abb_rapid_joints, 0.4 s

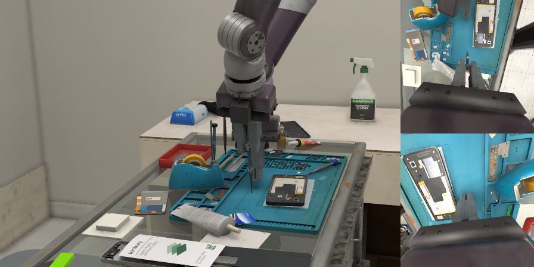R joints -35 71 5 70 12 32 110, 464 124 31, -2 12 -99, 100 10 -1, 2. L joints 26 34 25 93 33 37 34, 433 289 143, 6 -34 -94, -100 2 -7, 14. Torso joints 925. Base. Camera 121 1414 486, 33 -91 -26, -94 -33 -3
T_ROB_R: MoveAbsJ [-35.1,70.8,4.6,69.7,11.7,32.3,109.7], vmax, fine, tool0;
T_ROB_R: g_MoveTo 2.3;
T_ROB_L: MoveAbsJ [26.0,34.3,25.3,93.4,33.3,37.5,33.6], vmax, fine, tool0;
T_ROB_L: g_MoveTo 13.7;
Set_torso [924.7];
Set_base [0.0,0.0,0.0];

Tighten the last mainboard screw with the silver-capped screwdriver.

T_ROB_R: MoveAbsJ [-28.8,66.8,12.0,71.9,46.6,29.1,70.2], vmax, fine, tool0;
T_ROB_R: g_MoveTo 6.0;
T_ROB_L: MoveAbsJ [25.9,34.3,25.4,93.5,33.3,37.4,33.7], vmax, fine, tool0;
T_ROB_L: g_MoveTo 0.0;
Set_base [0.0,0.1,0.0];
